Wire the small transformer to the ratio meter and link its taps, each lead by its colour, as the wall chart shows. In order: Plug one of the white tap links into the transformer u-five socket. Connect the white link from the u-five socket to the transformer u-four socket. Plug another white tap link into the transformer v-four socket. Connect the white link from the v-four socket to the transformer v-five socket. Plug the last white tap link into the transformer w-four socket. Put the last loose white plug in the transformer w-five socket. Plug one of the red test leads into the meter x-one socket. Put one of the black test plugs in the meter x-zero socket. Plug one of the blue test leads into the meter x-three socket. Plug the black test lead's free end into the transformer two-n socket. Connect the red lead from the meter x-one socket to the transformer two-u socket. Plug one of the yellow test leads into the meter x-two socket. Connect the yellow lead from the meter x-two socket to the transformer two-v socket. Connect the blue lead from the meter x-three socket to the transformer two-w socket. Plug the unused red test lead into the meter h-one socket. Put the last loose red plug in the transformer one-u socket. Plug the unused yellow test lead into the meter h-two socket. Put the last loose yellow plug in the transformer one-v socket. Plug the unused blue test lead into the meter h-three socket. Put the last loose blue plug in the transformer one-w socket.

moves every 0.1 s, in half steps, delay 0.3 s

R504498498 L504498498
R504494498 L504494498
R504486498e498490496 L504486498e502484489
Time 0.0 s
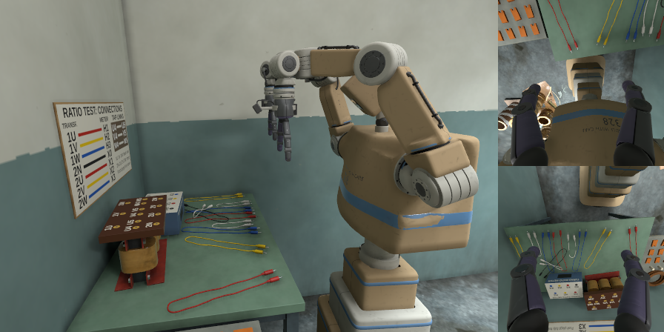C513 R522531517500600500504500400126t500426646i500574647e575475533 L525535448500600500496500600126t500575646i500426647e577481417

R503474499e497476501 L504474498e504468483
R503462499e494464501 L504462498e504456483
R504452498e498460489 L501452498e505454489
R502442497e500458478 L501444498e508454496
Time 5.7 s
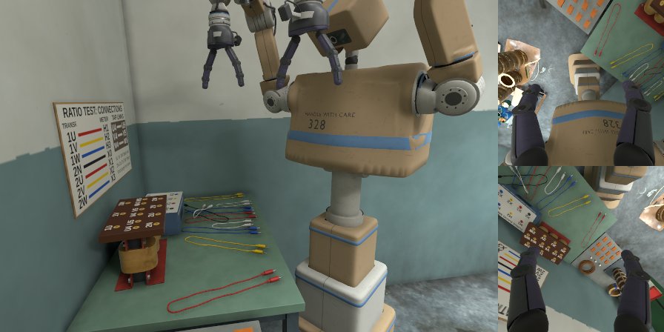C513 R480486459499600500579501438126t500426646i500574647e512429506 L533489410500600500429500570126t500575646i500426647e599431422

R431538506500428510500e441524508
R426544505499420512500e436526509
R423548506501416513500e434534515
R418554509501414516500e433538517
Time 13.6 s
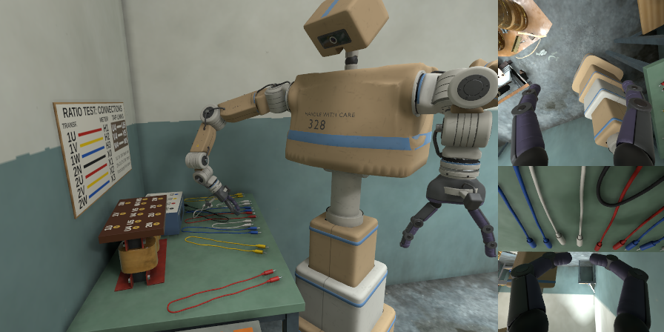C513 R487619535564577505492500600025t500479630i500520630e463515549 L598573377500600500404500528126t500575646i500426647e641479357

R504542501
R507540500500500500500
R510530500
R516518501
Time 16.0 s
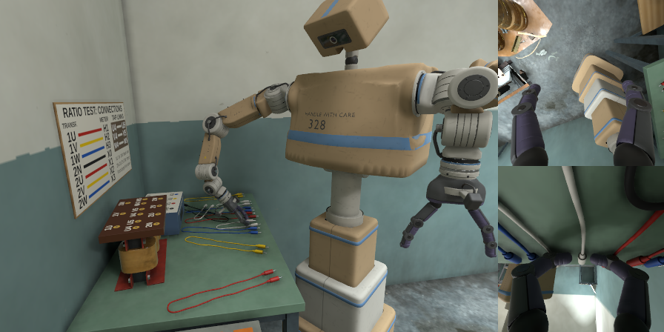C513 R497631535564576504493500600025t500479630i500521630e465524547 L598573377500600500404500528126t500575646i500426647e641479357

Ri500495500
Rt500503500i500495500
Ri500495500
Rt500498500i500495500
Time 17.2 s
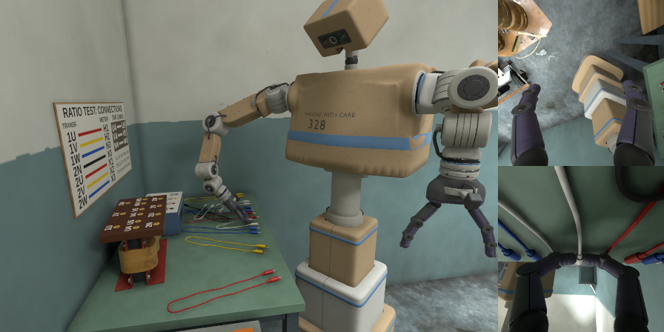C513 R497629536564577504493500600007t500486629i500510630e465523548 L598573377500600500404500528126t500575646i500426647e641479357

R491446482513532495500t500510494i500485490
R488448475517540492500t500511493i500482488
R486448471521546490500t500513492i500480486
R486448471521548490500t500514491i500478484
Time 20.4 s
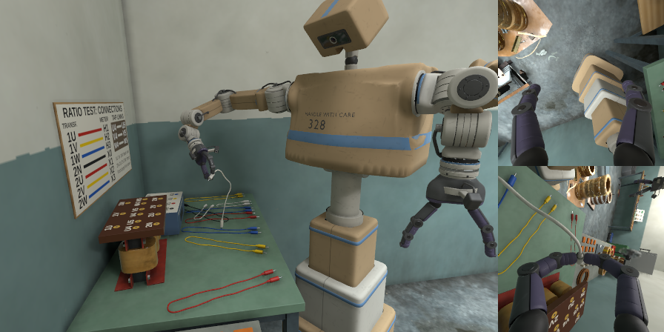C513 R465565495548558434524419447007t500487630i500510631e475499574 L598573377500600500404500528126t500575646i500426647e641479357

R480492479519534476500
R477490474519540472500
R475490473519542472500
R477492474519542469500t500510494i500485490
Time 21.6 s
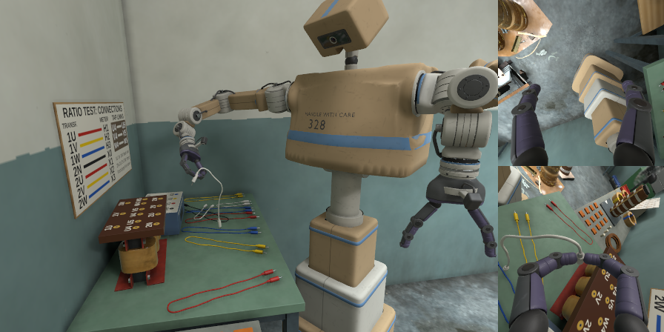C513 R451563482529561426442450436007t500487630i500511631e473499571 L598573377500600500404500528126t500575646i500426647e641479357

R477492477512544469500t500517488i500474480
R478492475509544470500
R478494475508544471500
R475494476506540473500
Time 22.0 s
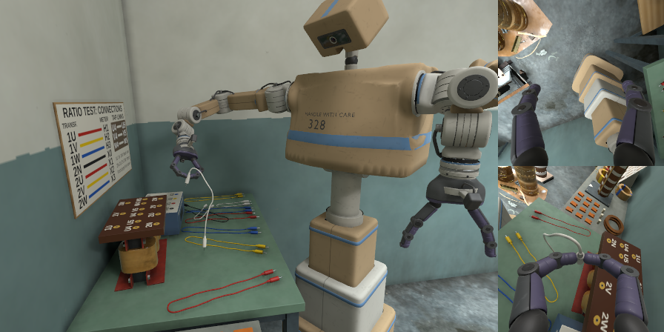C513 R446562477519562424415471455007t500487630i500511631e472500570 L598573377500600500404500528126t500575646i500426647e641479357

R470494477506534477500e483498476 Le500500500
R463498477504524483500t500516489i500475481
R455500477504516491500t500513492i500479486
R449506475t500509494i500485490
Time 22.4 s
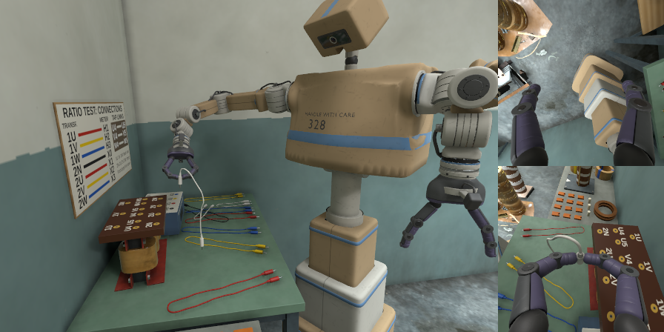C513 R440562471510564424402493482007t500487630i500511631e470501567 L598573377500600500404500528126t500575646i500426647e641479357

R446506473t500508495i500486491
R446508473
R449508472t500510494i500484490
R455508467500502500500t500509495i500486491
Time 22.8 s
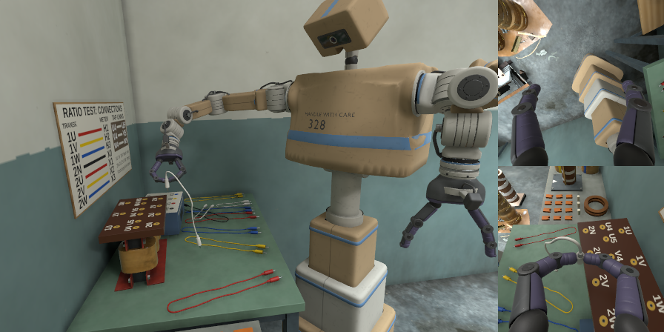C513 R429563466507565424400500491007t500487630i500511631e465501559 L598573377500600500404500528126t500575646i500426647e641479357

R463508458t500510494i500483489
R474510450t500512492i500480486
R484512445t500514491i500478484
R490516447t500515490i500476482
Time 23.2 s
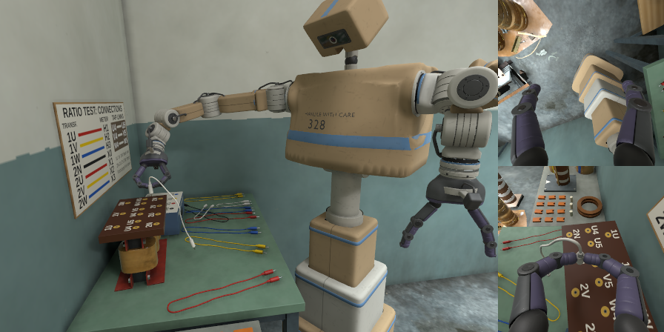C513 R418565459507565424400501491007t500487630i500511631e460503546 L598573377500600500404500528126t500575646i500426647e641479357

R495520451t500513491i500479485
R498522457t500512492i500480486
R501522467t500510494i500484489
R503520475t500508495i500486491
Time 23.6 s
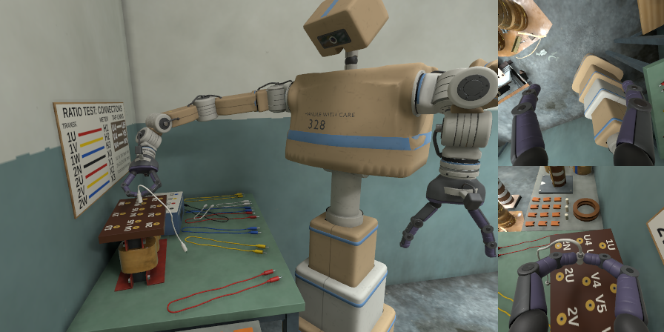C513 R414569448507565424400501491007t500487630i500511631e457505533 L598573377500600500404500528126t500575646i500426647e641479357

R504516483
R504508491
hold
R503498499
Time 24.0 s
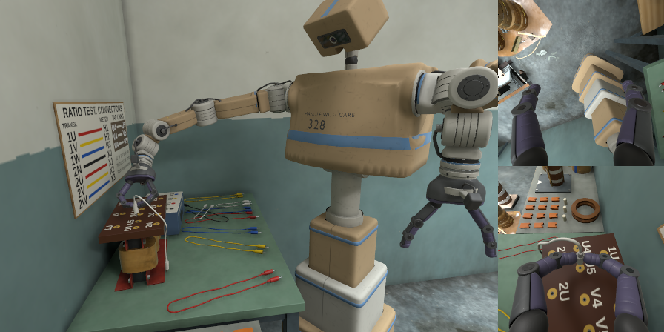C513 R414574441507565424400501491007t500487630i500510631e457509523 L598573377500600500404500528126t500575646i500426647e641479357

hold
hold
hold
hold
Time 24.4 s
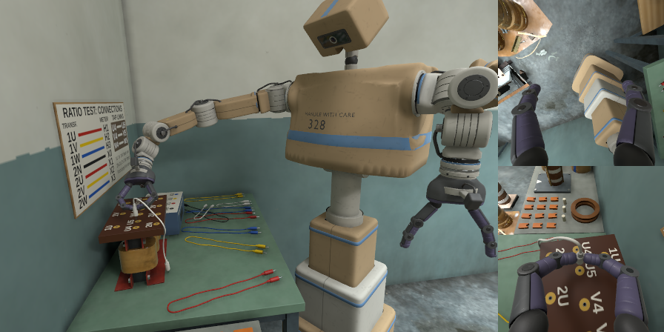C513 R414575440507565424400501492007t500487630i500510631e458510522 L598573377500600500404500528126t500575646i500426647e641479357

hold
R505496503
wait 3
R505498503i500487492
R503498507499500502500
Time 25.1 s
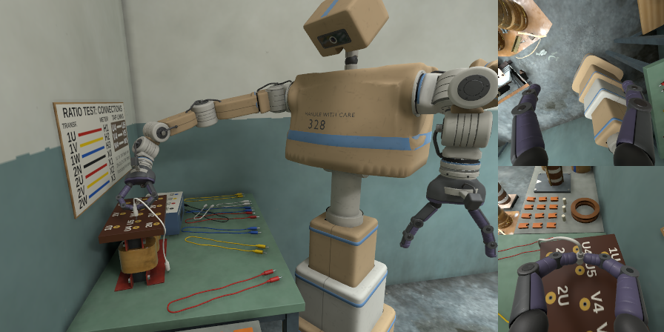C513 R414575440506565424400500492007t500487630i500510631e457510522 L598573377500600500404500528126t500575646i500426647e641479357

R503498509496500502500
R504498512
R503498514496500502500
R502498511
R503500509497500501500
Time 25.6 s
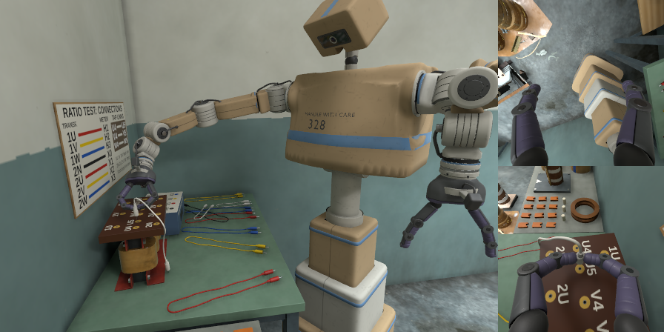C513 R414576441506564424400500492007t500487630i500511631e458510524 L598573377500600500404500528126t500575646i500426647e641479357

R504504505
R503506502
R502508501
R503508502
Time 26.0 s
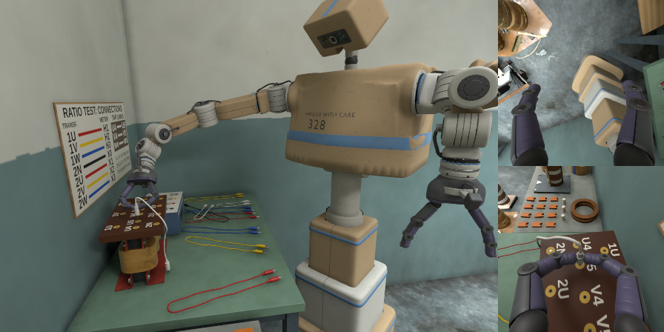C513 R414576443505563422400499492007t500487630i500511631e458511527 L598573377500600500404500528126t500575646i500426647e641479357

R504508501
R504510501
R504510501t500510494i500485490
R504512501t500511493i500482488
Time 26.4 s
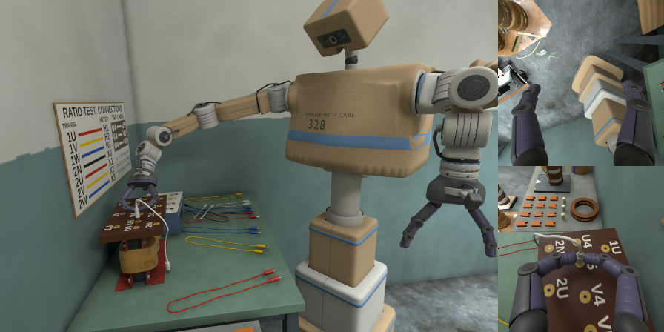C513 R414578443505562422400498492007t500487630i500511631e458513526 L598573377500600500404500528126t500575646i500426647e641479357

R503512502t500513492i500479486
R505514503t500515491i500477484
R505516503t500516489i500475481
R505518503t500517488i500474480
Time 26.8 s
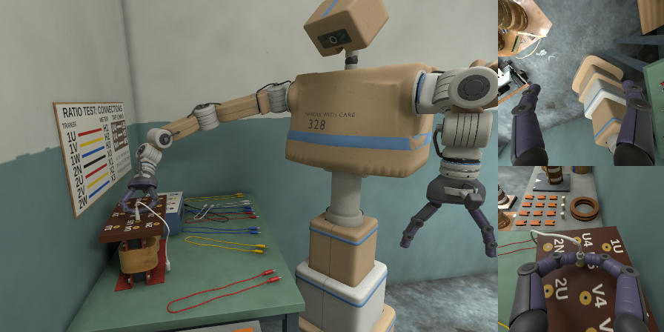C513 R414580443505562422400498492007t500487630i500511631e458514524 L598573377500600500404500528126t500575646i500426647e641479357

R505518503
R505522503
R502498501500500500500
hold
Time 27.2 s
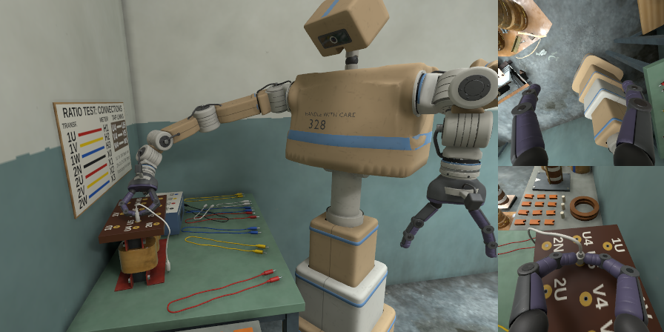C513 R414582443505562421400498492007t500487629i500511631e459515524 L598573377500600500404500528126t500575646i500426647e641479357

R502494501
hold
hold
Rt500514491i500478484
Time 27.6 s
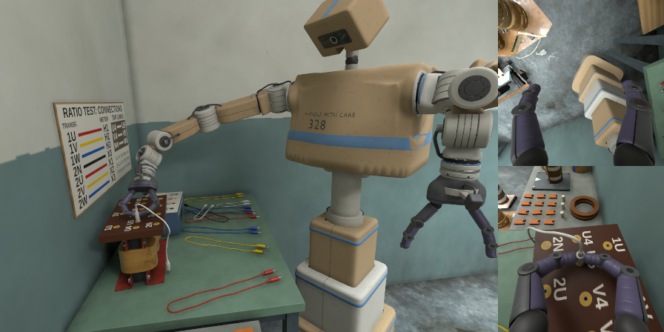C513 R414582443505562422400498492007t500487630i500511631e459515524 L598573377500600501404500528126t500575646i500426647e641479357

R502492501t500510494i500483489
Ri500484490
Rt500511493i500482488
Rt500513491i500480486
R504494501t500515490i500478484
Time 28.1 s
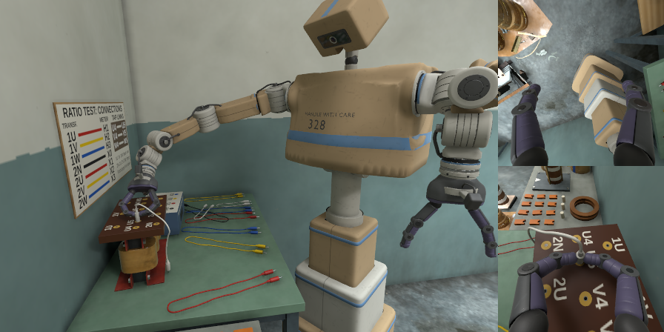C513 R414582443505562421400498492007t500487630i500511631e458515524 L598573377500600500404500528126t500575646i500426647e641479357

Rt500517488i500476481
Ri500475480
hold
hold
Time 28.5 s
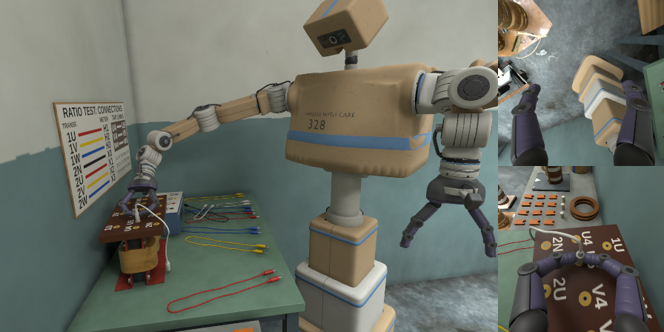C513 R414582443505562421400498492006t500487630i500510631e458515524 L598573377500600500404500528126t500575646i500426647e641479357

hold
hold
Rt500511493i500483489
Rt500502499i500497499
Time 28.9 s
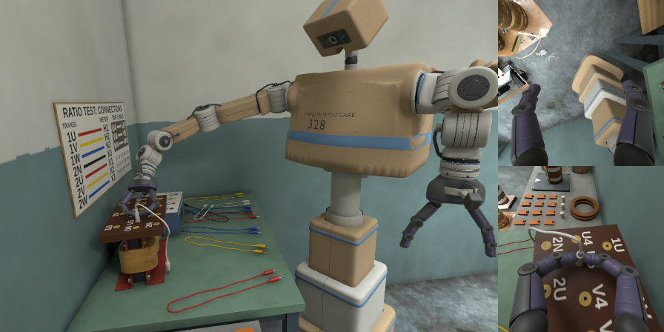C513 R414582443505562421400498492006t500487630i500510631e458515524 L598573377500600500404500528126t500575646i500426647e641479357

Rt500498500i500501500
Rt500496500i500504500
Rt500492500i500509499
Rt500491500i500511499
Rt500496500i500507500
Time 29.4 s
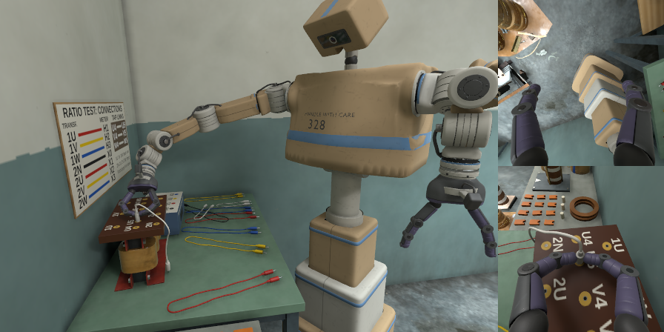C513 R414581443505561421400498492009t500486630i500511632e458515525 L598573377500600500404500528126t500575646i500426647e641479357

Ri500503500
hold
hold
hold
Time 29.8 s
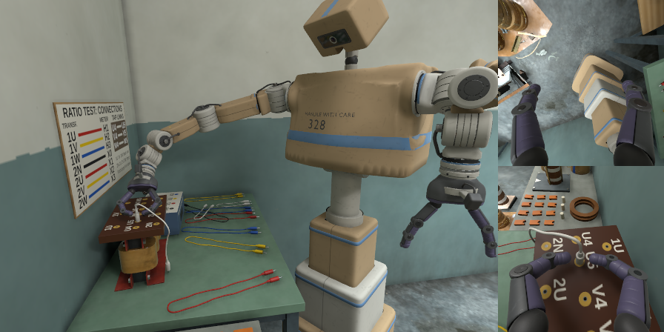C513 R414581443505562421400498492026t500478630i500521631e458515524 L598573377500600500404500528126t500575646i500426647e641479357

hold
R503494502
R503490507
R503482514
R501472523
R504462527
R507452529499500502500
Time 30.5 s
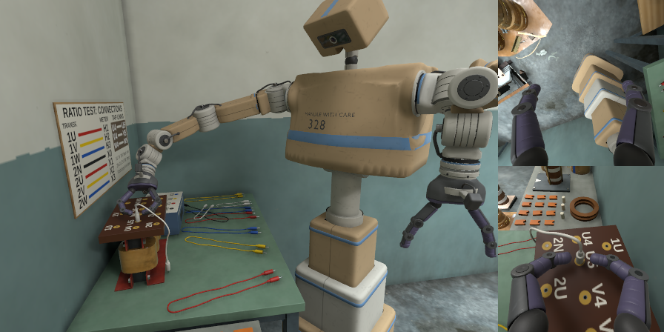C513 R414580444505562421400498492026t500479630i500521631e458514525 L598573377500600500404500528126t500575646i500426647e641479357

R512448521497500505500
R529456500492500512500
R549476478486502517500
R570502461480506522500
